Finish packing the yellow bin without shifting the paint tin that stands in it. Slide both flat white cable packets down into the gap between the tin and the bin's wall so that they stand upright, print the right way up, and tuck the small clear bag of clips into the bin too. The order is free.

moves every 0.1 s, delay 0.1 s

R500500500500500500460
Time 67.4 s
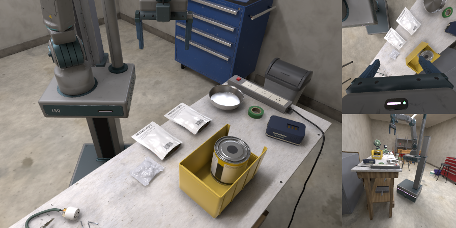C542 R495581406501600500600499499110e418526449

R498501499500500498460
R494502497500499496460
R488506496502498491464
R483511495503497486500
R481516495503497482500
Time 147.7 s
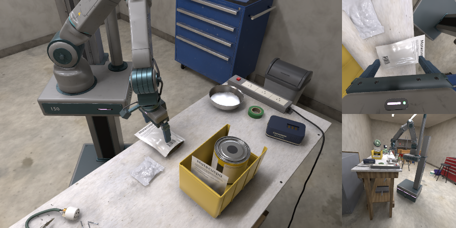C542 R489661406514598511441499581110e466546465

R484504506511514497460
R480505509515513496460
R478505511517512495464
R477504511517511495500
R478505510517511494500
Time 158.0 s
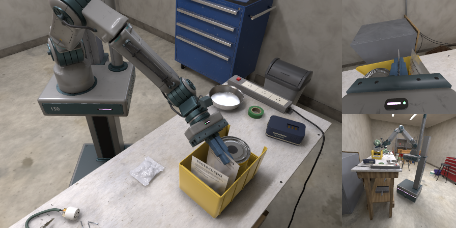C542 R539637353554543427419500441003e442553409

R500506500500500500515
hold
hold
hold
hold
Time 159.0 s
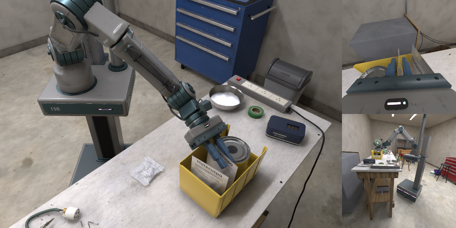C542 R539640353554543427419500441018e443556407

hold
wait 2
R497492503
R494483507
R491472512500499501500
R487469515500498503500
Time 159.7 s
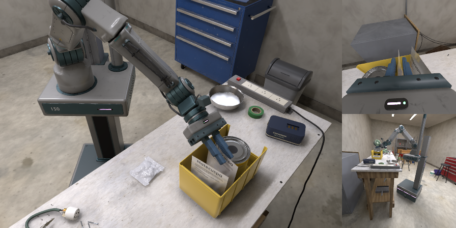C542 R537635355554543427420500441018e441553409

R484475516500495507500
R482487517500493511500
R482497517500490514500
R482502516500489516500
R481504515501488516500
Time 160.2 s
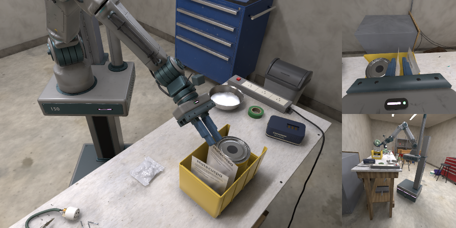C542 R529627363554552434428488432018e434541420

R480506514501488516540
R480507513501488516540
R480509511501488517540
R481510510500488517538
R481511509500488517500
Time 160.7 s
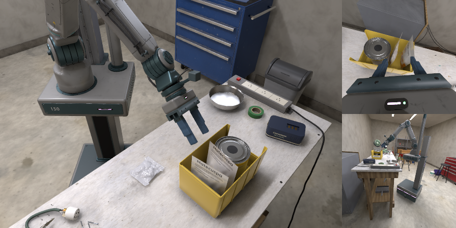C542 R520631370550568445449471419078e431534430

R481511508500488517500
R481511508501488516500
R481512507501488516500
R480513506501488517500
R481514505500488517500
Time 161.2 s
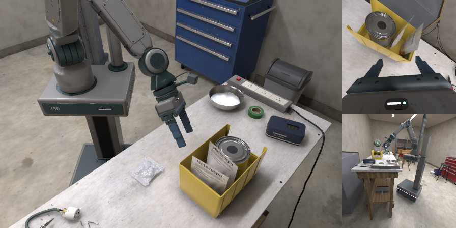C542 R510636374539580455477461411092e429532433

R482514504500488517500
R483514504501488517500
R483513503501488516500
R483514502501487516500
R483514502500487516500
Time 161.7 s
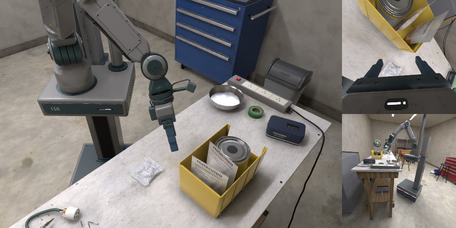C542 R502643376523590462507460409092e426535425

R483514501500488517500
R484514501500488517500
R485514500500489516500
R485514499500489516500
R486514499501488516500
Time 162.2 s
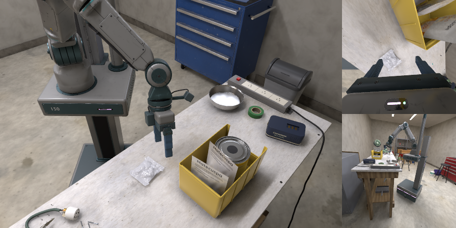C542 R493650376504594465536466413092e427539419

R486514499501488517500
R486514499500488517500
R487513499500488516500
R488513498500488516500
R488513497500489516500
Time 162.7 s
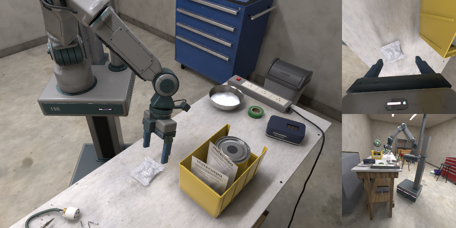C542 R487657376485592465561481423092e432544413

R489512497500489516500
R490511498500490514500
R492508498500492511500
R494505499500495507500
R497502500500497504500
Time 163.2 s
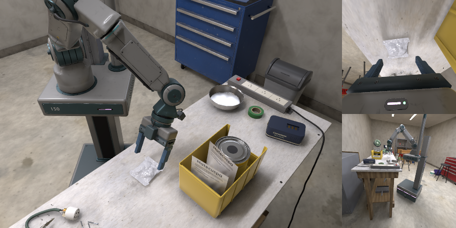C542 R482663374469587462576498435092e438550410

hold
R500500500500500500500
hold
hold
R499505499500500500497
R498511498500500500496
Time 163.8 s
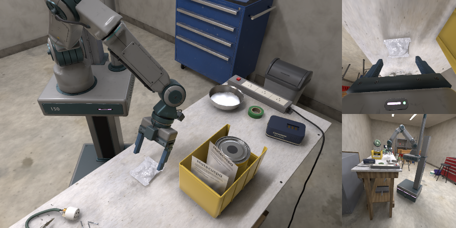C542 R481663374468586461577500436092e439551410

R497520497
R496524496
R497524497
R498519498500500499500
R499512499
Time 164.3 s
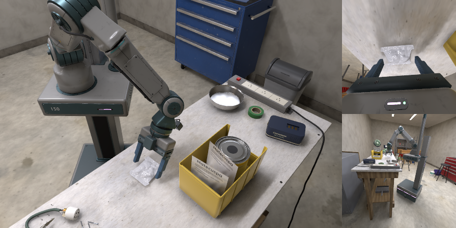C542 R480673373468586461577500436088e441556406

R499507499
hold
hold
hold
R500499501500500500497
R500500500500500500496
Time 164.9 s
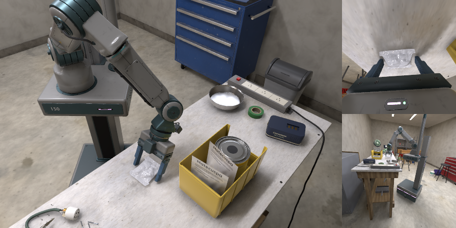C542 R480676372468587461577499436088e442558405

R500500500500500500497
hold
R499500500500500500497
hold
R500500500500500500497
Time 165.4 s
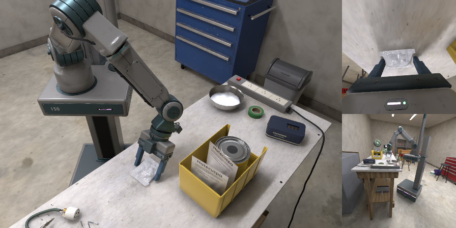C542 R480676372468587461577499436079e442558405

hold
R500499500500500500497
hold
R500500500500500500497
hold
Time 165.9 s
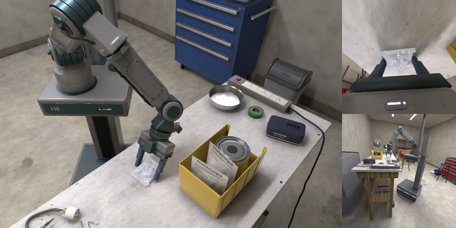C542 R480676372468587461577499436073e442558405

R500500500500500500497
hold
R499500500500500500497
hold
R500500500500500500497
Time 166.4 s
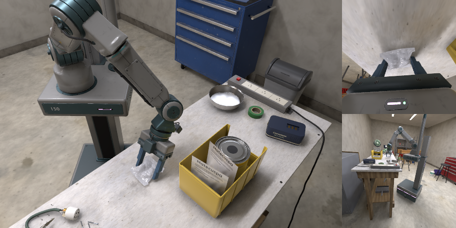C542 R480676372468587461577499436064e442558405

hold
R500500501500500500497
hold
R500500500500500500497
hold
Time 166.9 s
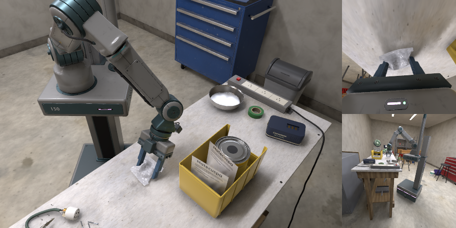C542 R480676373468587461577499436058e443558405

R500500500500500500497
hold
R499500500500500500497
hold
R500500500500500500497
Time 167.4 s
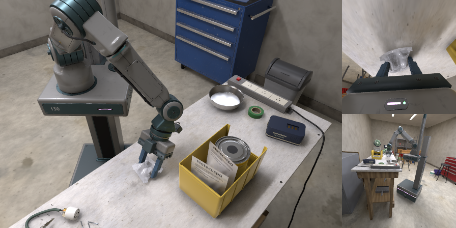C542 R480676373468587461577499436050e443558405

R500500500
R500500500500500500497
hold
R500500500500500500497
hold
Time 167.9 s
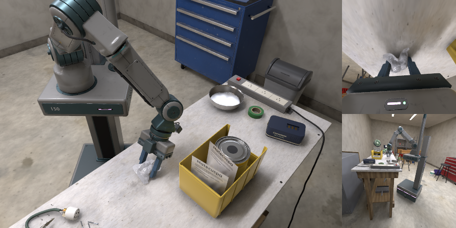C542 R480676373468587461577499436044e442558405

R500500500500500500497
hold
R499500500500500500497
hold
R500500500500500500497
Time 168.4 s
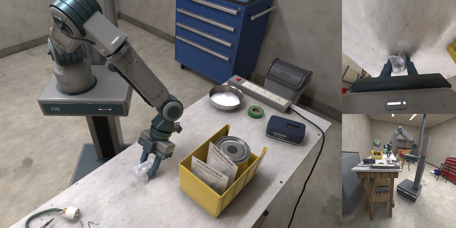C542 R480676373468587461577499436036e442558405

hold
R500500500500500500497
hold
R500500500500500500497
hold
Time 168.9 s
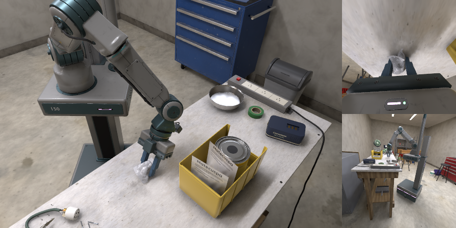C542 R480676373468587461577499436032e442558405

hold
R499501500500500500497
hold
R499500500500500500497
R500500500
